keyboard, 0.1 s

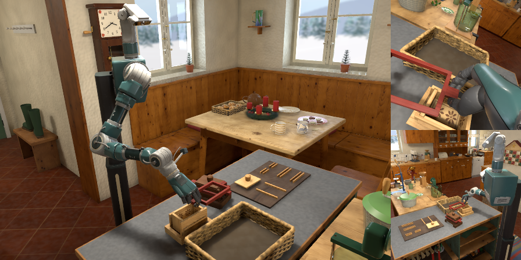R -37 693 1035, 19 96 18, 68 0 -74, 15, tips 16 32 124, 25 62 125, 10 63 125, -10 43 56, -22 42 51. Base. Camera 1632, -1 35 94, 100 4 0

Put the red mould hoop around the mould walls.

> a20 f1 s12 x15
